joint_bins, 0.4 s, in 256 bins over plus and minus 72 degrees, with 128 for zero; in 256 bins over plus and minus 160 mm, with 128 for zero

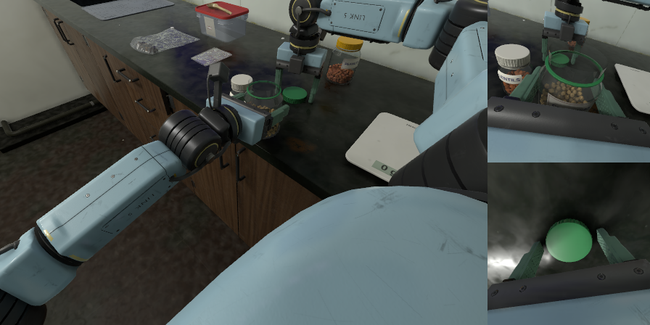R joints 103 82 -107 85 -88 87 -106, 390 -570 14, 0 0 -100, -95 -32 0, 88. L joints 61 -18 -80 76 -137 22 16, 342 -385 87, 12 -97 -20, -99 -13 0, 78. Torso joints 192. Camera 77 -56 363, 48 -48 -74, -71 -71 0

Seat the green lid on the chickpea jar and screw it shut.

128 128 128 128 128 128 128 131 128 128 128 128 128 128 128 158 128
